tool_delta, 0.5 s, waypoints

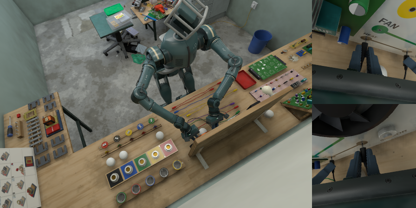R 204 1087 299, 63 67 -39, -77 49 -41, 13. L 324 1087 365, 12 74 -66, -86 -26 -45, 13. Base. Camera 1145, -7 88 48, 100 8 0

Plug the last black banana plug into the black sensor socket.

R515501513500500500487 L516500513500500500487 B500500500
